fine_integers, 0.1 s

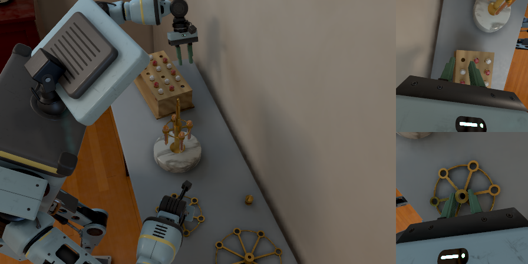R 449 -17 26, 8 49 -87, 99 -17 -1, 29. L 434 556 224, 16 -41 -90, -94 -35 -1, 33. Base. Camera 481 -730 1220, 1 67 -74, 100 3 5
44895,-1686,2589,-21052,-17683,-5554,2851,43351,55555,22393,23284,-16250,5393,3278,0,0,0

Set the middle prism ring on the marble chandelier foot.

44863,-1591,5088,-21058,-17660,-5571,44,43349,55553,22384,23282,-16251,5392,3279,-3,7,0
